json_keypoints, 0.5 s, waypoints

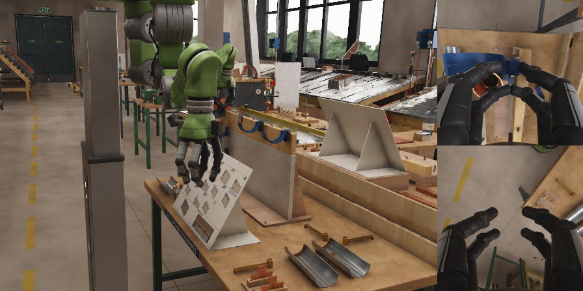R 31 -590 360, 0 0 -100, 82 57 0, 33, tips 18 -24 146, 18 25 147, -18 24 147, -18 -24 146. L 515 428 379, 0 19 -98, 100 2 0, 20, tips 18 17 145, 18 -19 146, -18 -4 141, -18 5 141. Base. Camera -283 -1463 647, 37 90 -22, 93 -38 2
{"right": {"points": [30.7, -590.1, 479.8, 8.8, -605.6, 359.9, 52.4, -575.2, 359.8], "thumb": [18.1, -24.4, 146.3], "index": [18.4, 24.7, 146.8], "middle": [-18.4, 24.1, 146.6], "ring": [-18.4, -24.4, 146.5]}, "left": {"points": [515.2, 406.0, 496.8, 534.9, 428.7, 378.9, 495.1, 427.8, 378.8], "thumb": [18.1, 16.9, 145.4], "index": [18.4, -18.9, 146.2], "middle": [-18.4, -3.9, 140.9], "ring": [-18.4, 5.2, 140.8]}, "base": [0.0, 0.0, 0.000]}

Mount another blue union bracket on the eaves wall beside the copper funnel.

{"right": {"points": [30.3, -590.0, 479.3, 8.3, -605.8, 359.3, 52.4, -575.0, 359.2], "thumb": [18.1, -24.5, 145.9], "index": [18.4, 24.5, 146.3], "middle": [-18.4, 24.4, 146.7], "ring": [-18.4, -23.8, 146.4]}, "left": {"points": [515.6, 406.8, 483.0, 527.6, 428.6, 364.9, 502.4, 428.0, 364.9], "thumb": [18.1, -20.2, 122.4], "index": [16.9, 34.0, 104.3], "middle": [-18.4, 32.0, 112.5], "ring": [-18.4, -31.5, 112.1]}, "base": [-0.3, -0.3, 0.000]}
